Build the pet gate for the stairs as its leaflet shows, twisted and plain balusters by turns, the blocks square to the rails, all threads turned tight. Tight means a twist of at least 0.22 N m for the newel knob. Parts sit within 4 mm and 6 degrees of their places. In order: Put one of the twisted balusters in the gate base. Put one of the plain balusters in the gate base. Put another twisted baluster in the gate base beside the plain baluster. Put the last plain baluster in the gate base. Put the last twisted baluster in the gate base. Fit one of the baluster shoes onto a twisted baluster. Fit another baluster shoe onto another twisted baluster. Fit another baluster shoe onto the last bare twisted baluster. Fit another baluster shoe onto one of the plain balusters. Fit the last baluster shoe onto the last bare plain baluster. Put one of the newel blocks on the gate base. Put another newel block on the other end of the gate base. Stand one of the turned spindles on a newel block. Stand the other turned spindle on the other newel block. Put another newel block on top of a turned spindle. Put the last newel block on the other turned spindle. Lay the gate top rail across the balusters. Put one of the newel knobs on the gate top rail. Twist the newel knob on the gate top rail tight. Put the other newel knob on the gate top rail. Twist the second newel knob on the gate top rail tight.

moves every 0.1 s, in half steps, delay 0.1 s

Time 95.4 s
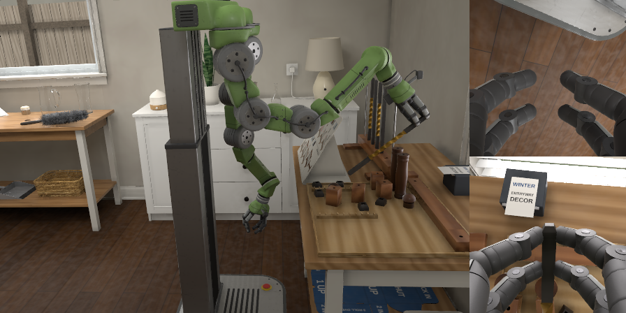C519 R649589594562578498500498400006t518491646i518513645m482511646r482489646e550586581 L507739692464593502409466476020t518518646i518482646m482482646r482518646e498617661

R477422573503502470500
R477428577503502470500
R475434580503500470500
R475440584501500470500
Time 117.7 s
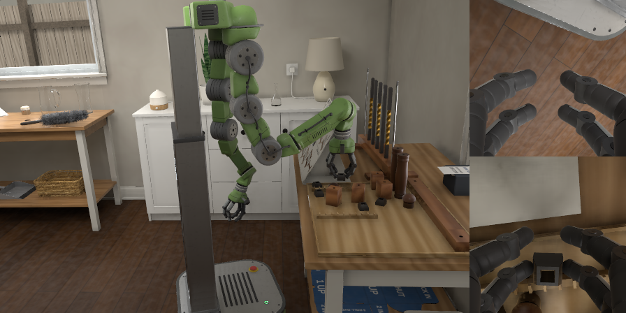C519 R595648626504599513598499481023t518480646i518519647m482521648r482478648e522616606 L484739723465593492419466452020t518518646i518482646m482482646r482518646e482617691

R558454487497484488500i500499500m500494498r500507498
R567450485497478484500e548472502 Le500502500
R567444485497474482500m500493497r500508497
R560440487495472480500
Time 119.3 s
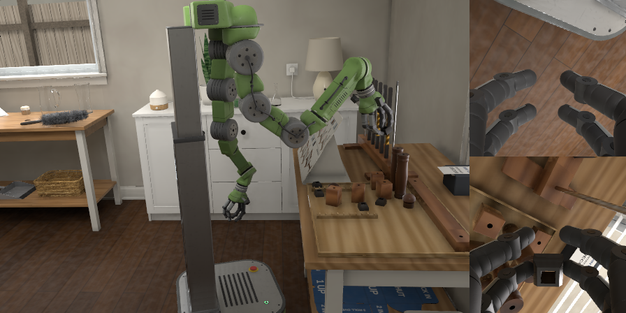C519 R630607626543589514577456547021t518481646i518519647m482521647r482479647e546602609 L484739723465593492419466452020t518518646i518482646m482482646r482518646e482618690

Rm500487496r500513496
hold
hold
R496496498m500486496r500514496 L498496500
R498486498m500486495e498488500 L498488500e500488502
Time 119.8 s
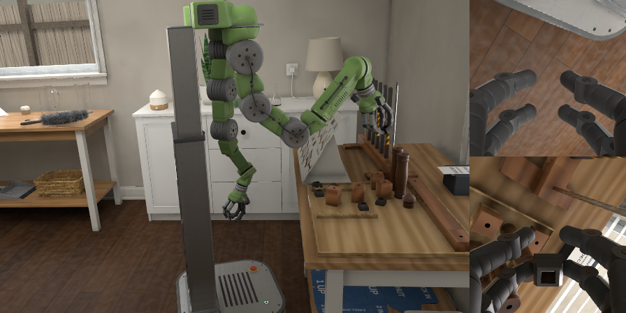C519 R630606626543589514576456547021t518481646i518519647m482521647r482479647e546602609 L484739723465593492419466452020t518518646i518482646m482482646r482518646e482618690

R498474500e498474500 L500474500e502472504
R498460500m500485495r500515495e498460500 L500462500e502460504
R496450500e498452500 L498452500e500452502
R498442500m500485495r500516495e502446500 L498442498e498446494
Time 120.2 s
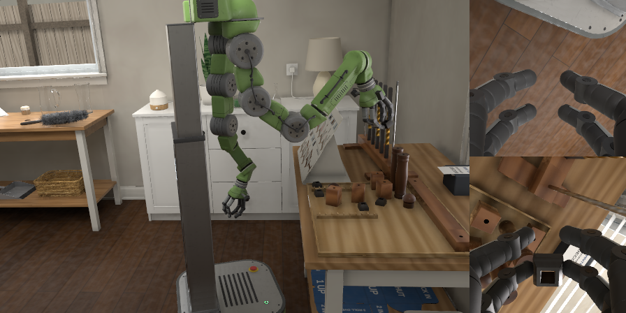C519 R630600626543589514576455547021t518481646i518519647m482520647r482479647e546597609 L484733723465593492419466452020t518518646i518482646m482482646r482518646e482612690

R498442500e504448502 L498442498e496448492
R498446498e504452502 L500446500e496452496
R498452498m500484494r500517494e500454500 L500454502e500454502
R498452500e500454500 L500454502e500454502
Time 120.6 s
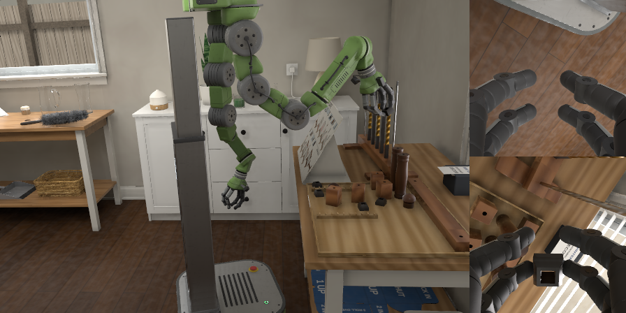C519 R630588626543589514576455547021t518481646i518519647m482520647r482479647e547586609 L484721723465593492419466452020t518518646i518482646m482482646r482518646e481602689

R498452500e500454500 L498454500e500454500
R498452500m500483494r500518494e500454500 L498454500e500454500
R498454500e498456500 L498456500e500456502
R498456500e498458500 L500458500e502456502
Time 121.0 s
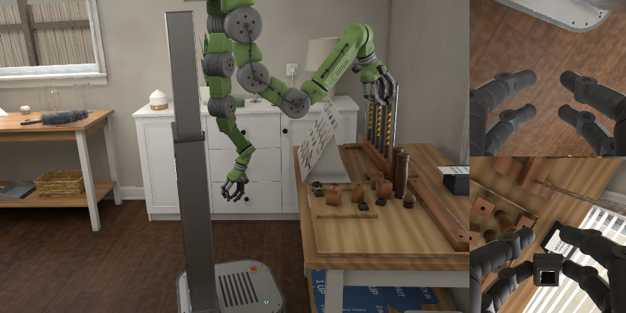C519 R630578626543589514576456547021t518481646i518519647m482520647r482479647e547576609 L484711723465593492419466452020t518518646i518482646m482482646r482518646e482592689

R498458500e498458500 L500458500e502456504
R498464500m500482494r500519493e496462500 L498464500e506458510
R498474500m500482493e494472500 L498476500e506468510
Rr500520493 Le504486506
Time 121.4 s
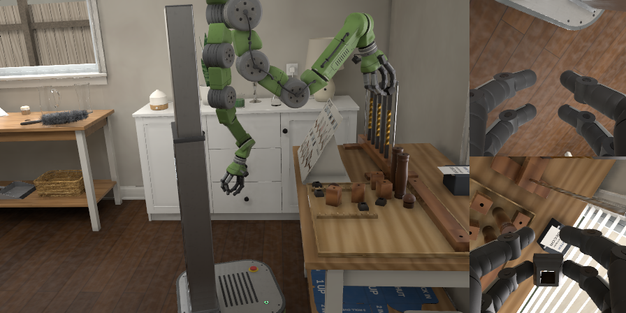C519 R630570626543589514576455547021t518481646i518519647m482520647r482479647e546567609 L484703723465593492419466452020t518518646i518482646m482482646r482518646e482582690

hold
Rm500481493
Rr500520492
Rr500521492
hold
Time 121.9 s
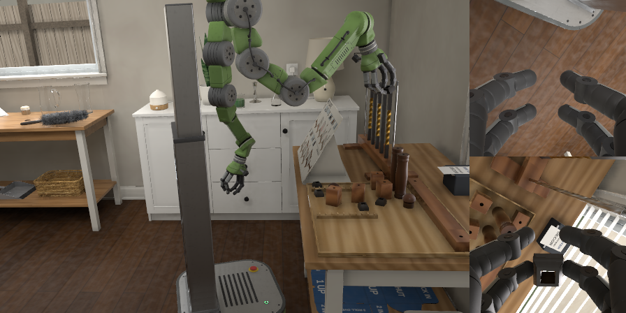C519 R630570626543589514576456547021t518481646i518519647m482520647r482480647e546565609 L484703723465593492419466452020t518518646i518482646m482482646r482518646e483581691

R504494500496498498500m500480493
R512492499492494498500m500480492
R526488499488490499500r500522492
R540484498482484499500
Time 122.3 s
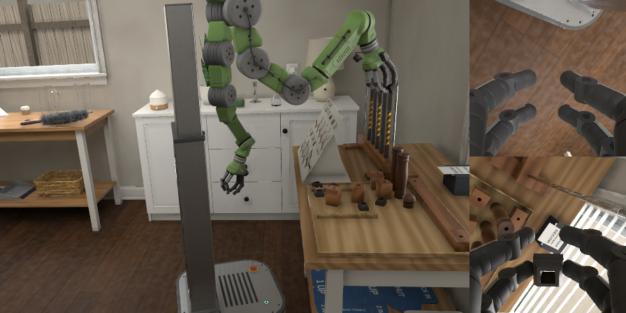C519 R632569626543589512574457551021t518481646i518519647m482520647r482480647e547564610 L484703723465593492419466452020t518518646i518482646m482482646r482518646e483581691

R550478500476480499500m500479492r500522491
R552476502474478501500
R550478506472476503500r500523491
R548478510472476503500
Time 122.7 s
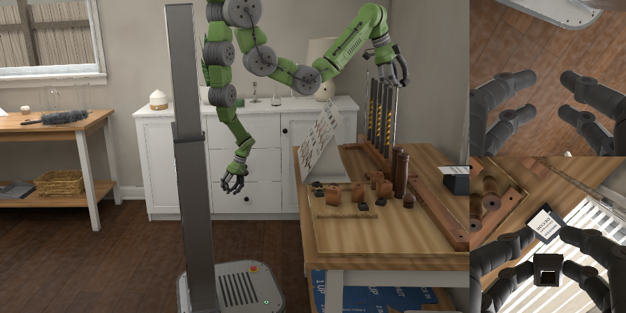C519 R643565626541591503566468568021t518481646i518519647m482520647r482480647e556557613 L484703723465593492419466452020t518518646i518482646m482482646r482518646e483581691

R545478512474474507500m500478491
R539478516478474509500
R533478523481474513500
R529480531481474515500r500524490
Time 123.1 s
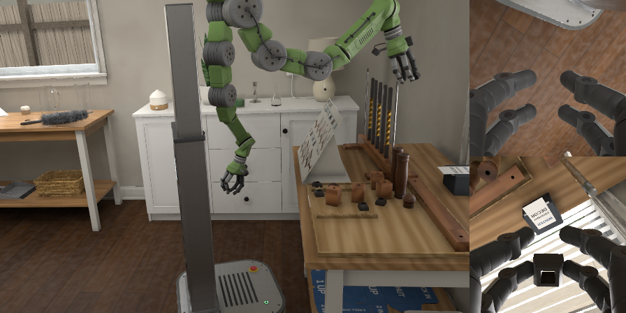C519 R653561629536593494553486584021t518481646i518519647m482520647r482480647e566546617 L484703723465593492419466452020t518518646i518482646m482482646r482518646e483581691

R522478539485472517500m500477491
R512480546491472518500
R500480554495472520500
R491486558499472522500
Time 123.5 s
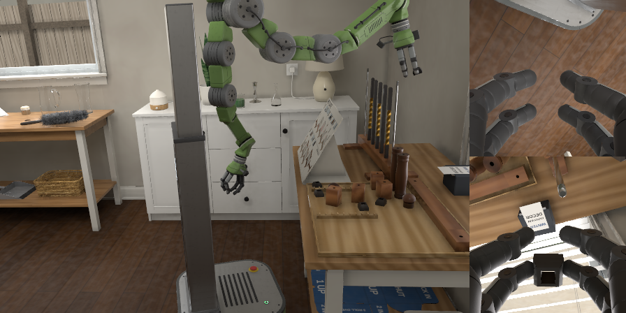C519 R657557638524597490535501594021t518481646i518519647m482520647r482480647e575533623 L484703723465593492419466452020t518518646i518482646m482482646r482518646e483581691

R481492563503472522500m500476490r500525490
R473500563505474524500
R465508564507474526500
R460518558507476526500r500525489
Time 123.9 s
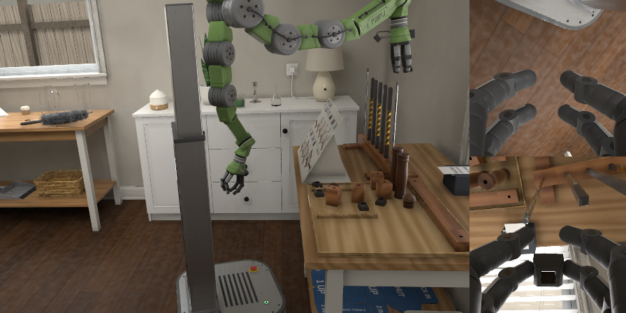C519 R653557651508600495515504599021t518481646i518519647m482520647r482480647e578521629 L484703723465593492419466452020t518518646i518482646m482482646r482518646e483581691

R460528546507480524500m500475490
R463534534507484522500r500526489
R473538519505490516500
R482536507502494510500m500475489
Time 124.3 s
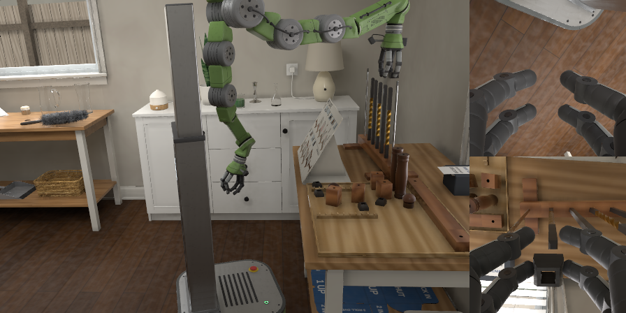C519 R645564661491600499501501600021t518481646i518519647m482520647r482480647e580517633 L484703723465593492419466452020t518518646i518482646m482482646r482518646e483581691

R490524500
R494512498m500474489
R496506498
Rr500527488
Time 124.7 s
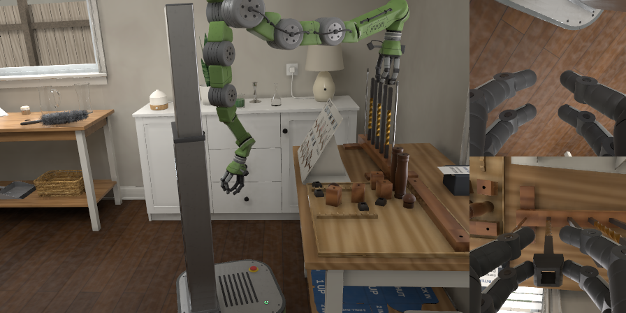C519 R643569662488599500499500600021t518481646i518519647m482520647r482480647e580519633 L484703723465593492419466452020t518518646i518482646m482482646r482518646e483581691

hold
Rm500473488
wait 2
R496496496
Rr500528488
R496496496m500472488
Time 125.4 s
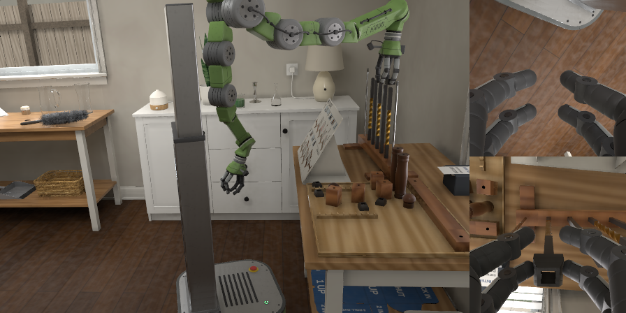C519 R643568662489599500499500600021t518481646i518519647m482520647r482480647e580520633 L484703723465593492419466452020t518518646i518482646m482482646r482518646e483581691

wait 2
Rm500472487r500528487
hold
R498500498m500471487r500529487
hold
R500500498502500498500
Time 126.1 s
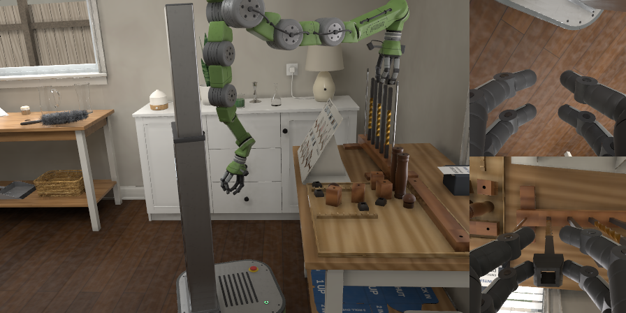C519 R643569661488599500499500600021t518481646i518519647m482520647r482480647e580520633 L484703723465593492419466452020t518518646i518482646m482482646r482518646e483581691

R500502500
R500508500
R500512500m500470487r500530487
R498514498
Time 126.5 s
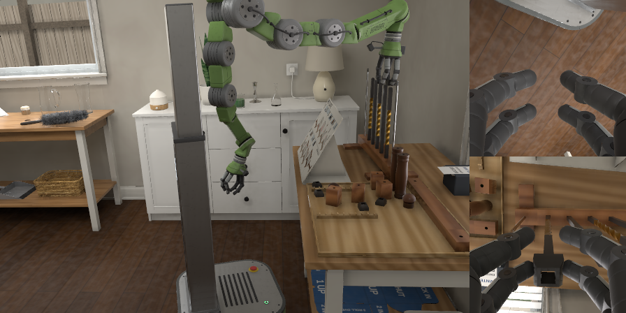C519 R644570662489599500499499600021t518481646i518519647m482520647r482480647e580520633 L484703723465593492419466452020t518518646i518482646m482482646r482518646e483581691

R498520498500500498500m500470486
R496528498502500496500r500530486
R496532498502500492500
R494536496499500484500
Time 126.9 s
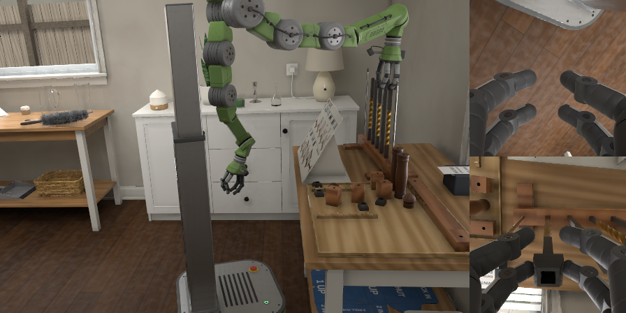C519 R644574662490600501499499600021t518481646i518519647m482520647r482480647e579524633 L484703723465593492419466452020t518518646i518482646m482482646r482518646e483581691

R494536498499500476500m500469486
R492532498501500470500r500531486
R492530498501500466500
R492532498500500464500
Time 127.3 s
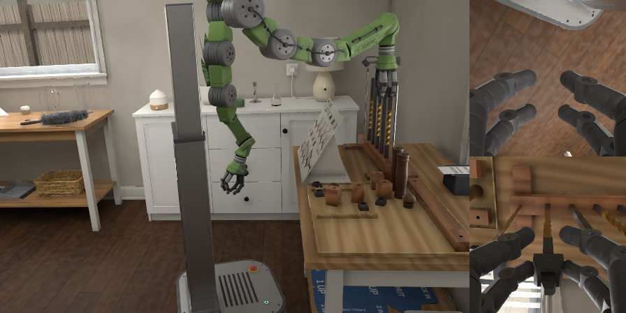C519 R644582662506600501499499600021t518481646i518519647m482520647r482480647e571539632 L484703723465593492419466452020t518518646i518482646m482482646r482518646e483581690

R494532498500500462500m500469485
R494534498500502462500m500468485
R496536498501502466500r500531485
R496546500501500472500
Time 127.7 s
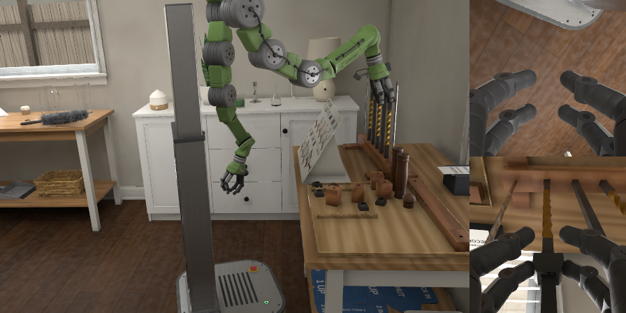C519 R644589662533594501499499600021t518481646i518519647m482520647r482480647e558556629 L484703723465593492419466452020t518518646i518482646m482482646r482518646e483581691

R496558500501500480500r500532485
R496572498500502490500
R498582498500502498500
R500588500500502504500
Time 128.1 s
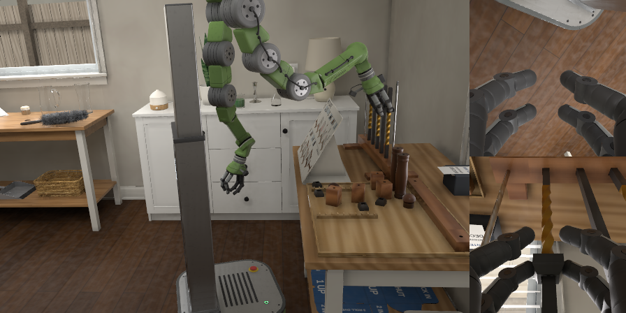C519 R644601662546589501500499600021t518481646i518519647m482520647r482480647e549565626 L484703723465593492419466452020t518518646i518482646m482482646r482518646e483581691

R500590500500500508500m500467485
R500590498500500510500m500467484
R500590498
R498592498500502504500r500533484
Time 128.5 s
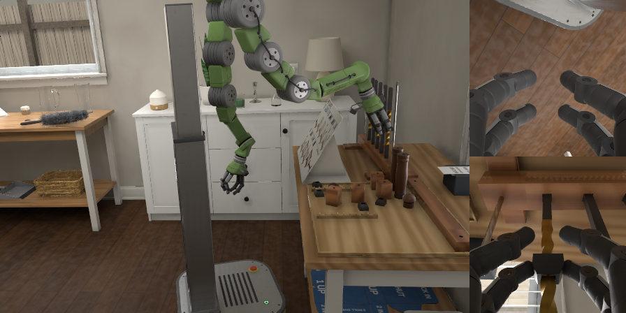C519 R644620662541591500501500600021t518481646i518519647m482520647r482480647e549566626 L484703723465593492419466452020t518518646i518482646m482482646r482518646e483581691

R496590498
R498580498
R498564498
R500546500m500466484
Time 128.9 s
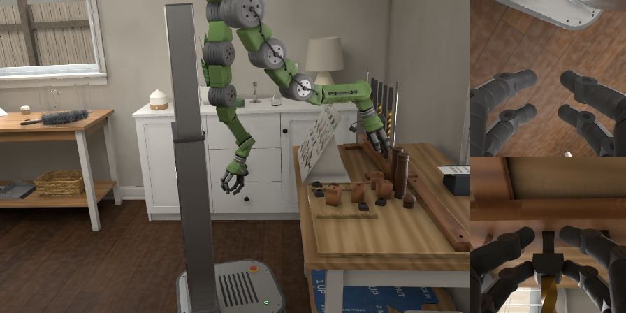C519 R644640662539592499502500600021t518481646i518519647m482520647r482480647e552565627 L484703723465593492419466452020t518518646i518482646m482482646r482518646e483581691

R498528500
R500514498
R500506498r500534484
Rm500466483
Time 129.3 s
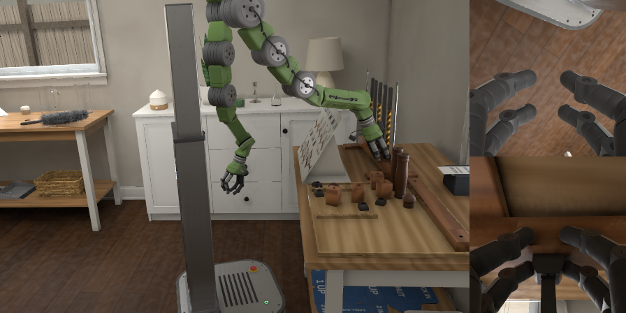C519 R644647662540592500502500600021t518481646i518519647m482520647r482480647e554563629 L484703723465593492419466452020t518518646i518482646m482482646r482518646e483581691

Rr500534483
hold
hold
Rt500494500i500506500m500471485r500529485
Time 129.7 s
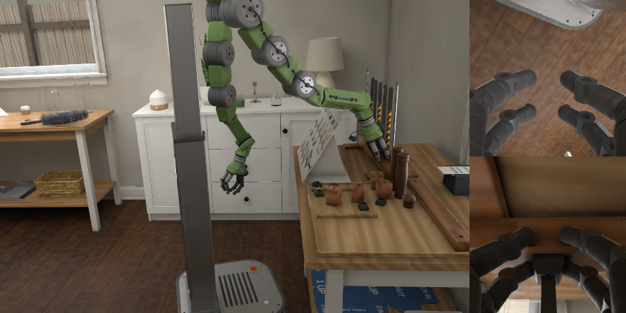C519 R644647662540592500502500600021t518481646i518519647m482520647r482480647e555563629 L483703723465593492419466452020t518518646i518482646m482482646r482518646e483581691

Rt500492500i500509500m500475487r500525487
Rt500493500m500476487r500524487
Rm500477488r500522488
Rm500479489r500521489
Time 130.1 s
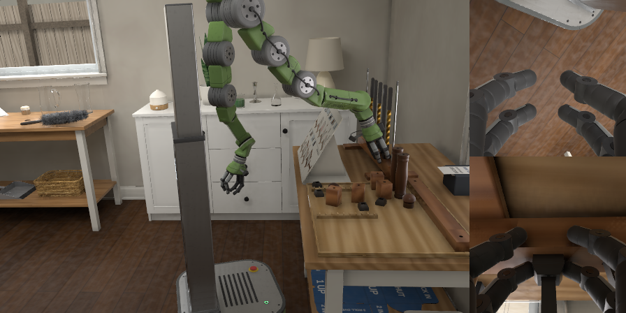C519 R644647662540592500502500600037t518474646i518526647m482520645r482480645e555563629 L484703723465593492419466452020t518518646i518482646m482482646r482518646e483581691

R498498498m500480490r500520491
R496494498m500481491r500519492
R492488498m500482493r500517493
R482478499m500483494r500516494
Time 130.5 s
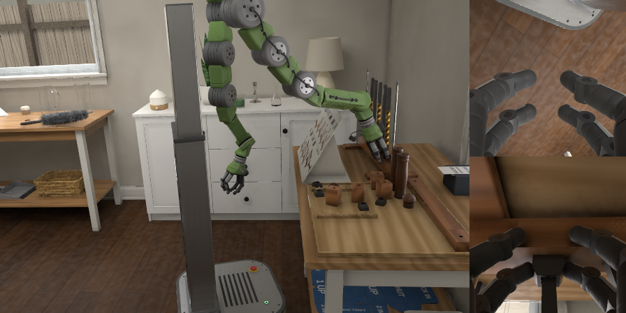C519 R644647662540592500502500600038t518473646i518527647m482520644r482480644e554563629 L484703723465593492419466452020t518518646i518482646m482482646r482518646e483581691

R472468499m500484494r500515494
R462460498500498502500m500485495r500514495
R460454498500496504500m500502502r500498502
R468454495498492508500m500516506r500484506
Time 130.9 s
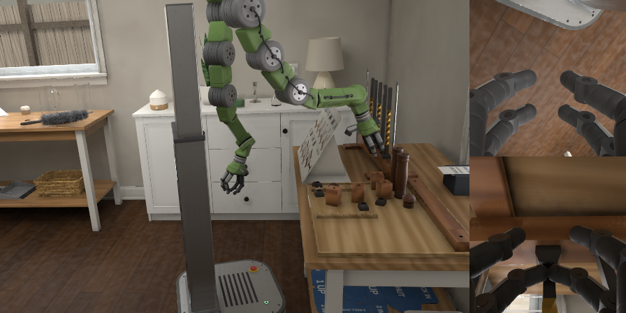C519 R638640662539592500501499600038t518473646i518527647m482507640r482492640e547568626 L484703723465593492419466452020t518518646i518482646m482482646r482518646e483581691

R479460489495486514500m500518506r500482506
R491458476495480520500m500514504
R494450462497476524500r500493502
R492440446501476524500
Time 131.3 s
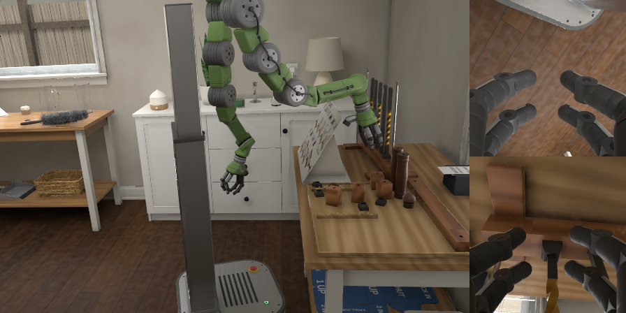C519 R634631659529596502489501599038t518473646i518527647m482525646r482475646e546569624 L484703723465593492419466452020t518518646i518482646m482482646r482518646e483581691

R483434431503478522500
R474436417505478518500 L498498498
R464448409505480514500
R456466406502482510500
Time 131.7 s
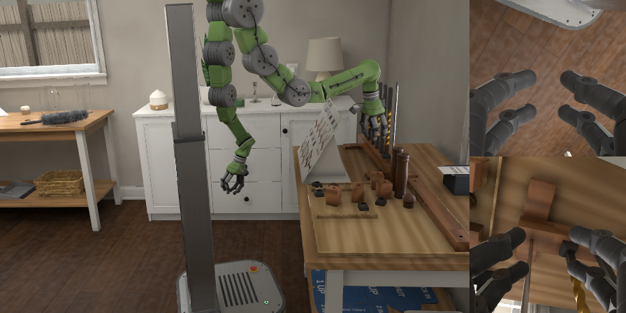C519 R630618644515599508473496596038t518473646i518527647m482527647r482473647e548568617 L484702723465593492419466452020t518518646i518482646m482482646r482518646e483581691

R450484402500484506500
R446498402496484502500
R442510402494486502500
R442518404492486502500
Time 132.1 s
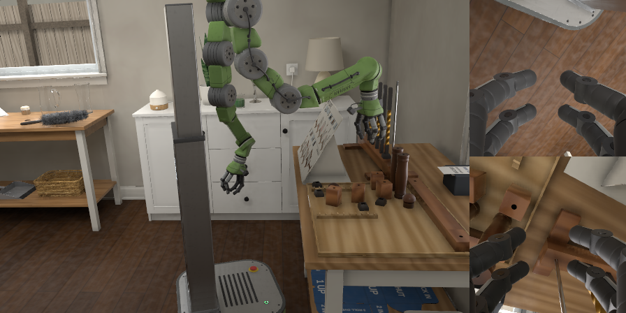C519 R619615624511599510462495592038t518473646i518527647m482527647r482473647e540571609 L484702723465593492419466452020t518518646i518482646m482482646r482518646e482581691

R440522405490488502500
R440524405490488504500
R440526407490486506500
R442524406490486506500
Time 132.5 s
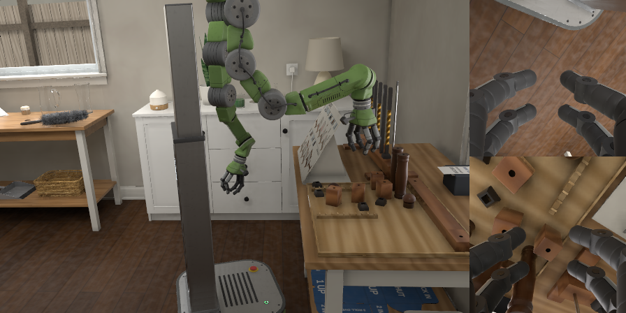C519 R607620604508600505453499589038t518473646i518527647m482527647r482473647e528575603 L484702723465593492419466452020t518518646i518482646m482482646r482518646e482581691

R442526406492486506500
R446526406494484508500
R448526404496482508500
R450526402498482508500
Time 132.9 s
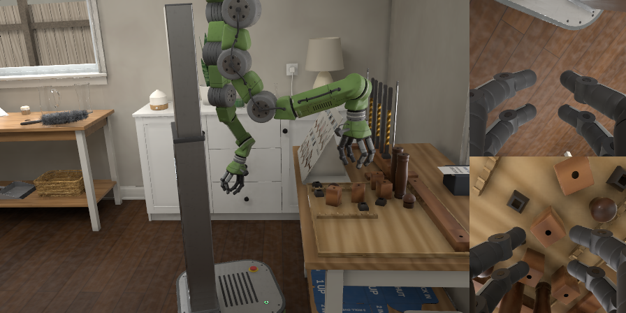C519 R595625584503600502444500583038t518473646i518527647m482527647r482473647e520576601 L484702723465593492419466452020t518518646i518482646m482482646r482518646e482581691

R452524400502482508500
R454522400504482508500
R458518398504482506500
R457514396506484502500
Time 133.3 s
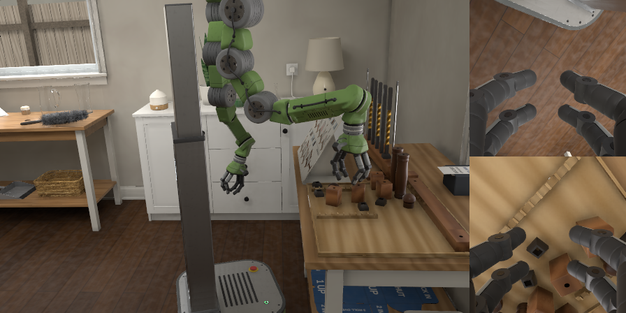C519 R585630563498600505433495574038t518473646i518527647m482527647r482473647e519576597 L484702723465593492419466452020t518518646i518482646m482482646r482518646e482581691

R455510396506486500500
R452506398504486500500
R450504400502488500500
R444504402502490498500
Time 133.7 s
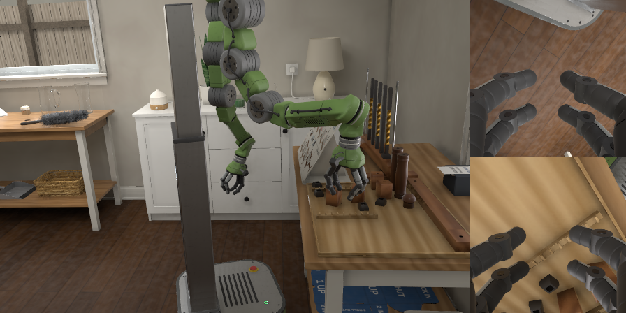C519 R575632541497599510425491566038t518473646i518527647m482527647r482473647e522574589 L484702723465593492419466452020t518518646i518482646m482482646r482518646e482581691

R440502407502492498500
R436498411500492498500
R432496411498492498500
R428494415496494498500
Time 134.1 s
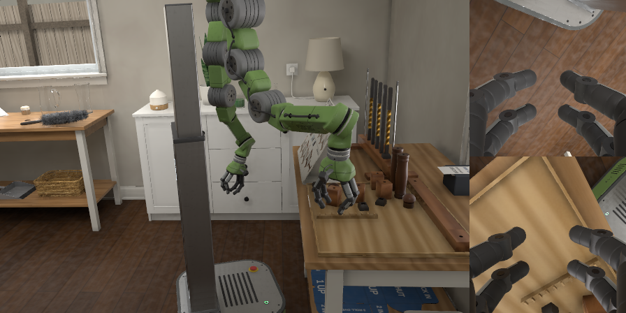C519 R563633521499599511421492561038t518473646i518527647m482527647r482473647e522572580 L484702723465593492419466452020t518518646i518482646m482482646r482518646e482581691

R426490419494496498500
R429486425492496498500
R437484435492496500500
R450484448494496500500
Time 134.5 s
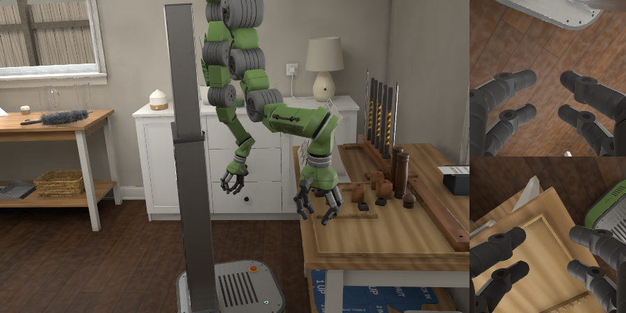C519 R548631503500600508419495558038t518473646i518527647m482527647r482473647e520569571 L484702723465593492419466452020t518518646i518482646m482482646r482518646e482581691

R469488467496498500500
R483492483496498500500
hold
hold
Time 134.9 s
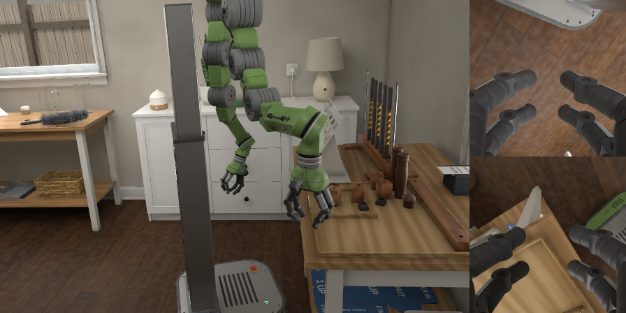C519 R542629497500600505418497557038t518473646i518527647m482527647r482473647e518567567 L483702723465593492419466452020t518518646i518482646m482482646r482518646e482581691

hold
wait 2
R500500504
hold
R500498504
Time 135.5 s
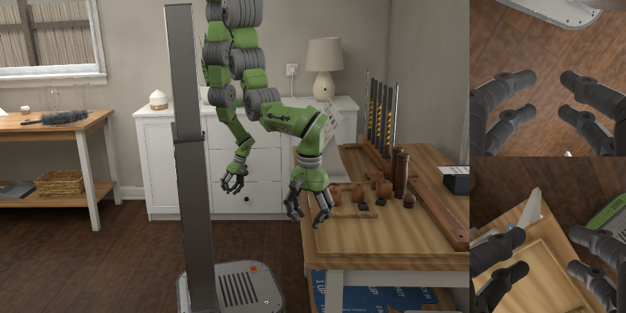C519 R542629497500600505418497557038t518473646i518527647m482527647r482473647e518567567 L484702723465593492419466452020t518518646i518482646m482482646r482518646e482581691

hold
hold
hold
B500502506
B501506518
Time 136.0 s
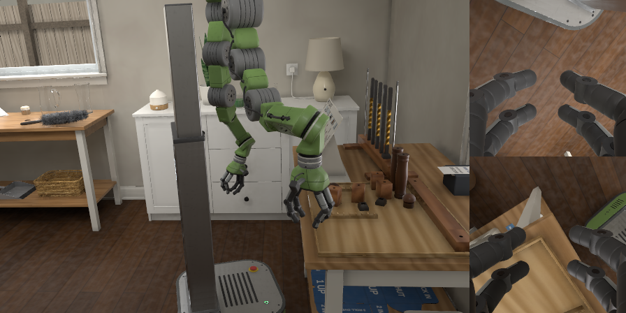C519 R542629497500600505418497557038t518473646i518527647m482527647r482473647e518567567 L484702723465593492419466452020t518518646i518482646m482482646r482518646e482581691

R500498504 B503510533
B504515546
B504519558
B505521566
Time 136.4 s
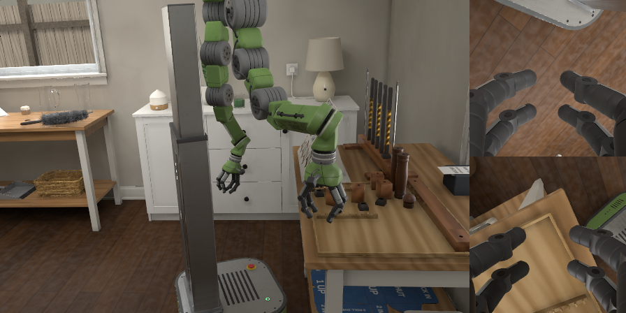C519 R555630507500600505413497550038t518473646i518527647m482527647r482473647e525567575 L477702727466594489423466445020t518518646i518482646m482482646r482518646e479581695

B505523572
B505524574
B504523574
B504521569
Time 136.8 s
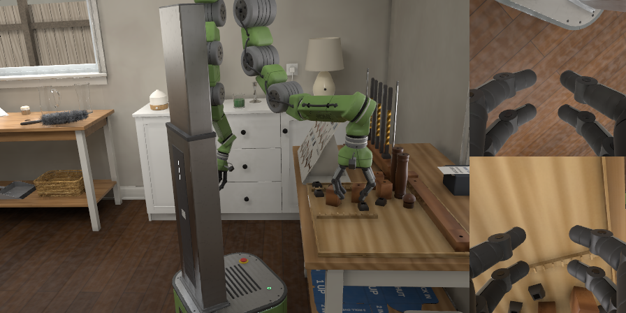C519 R583629536498600505405497531038t518473646i518527647m482527647r482473647e539567597 L461702735469593482437466431020t518518646i518482646m482482646r482518646e469581704

B504520562
B504517552
B503512539
B502507525
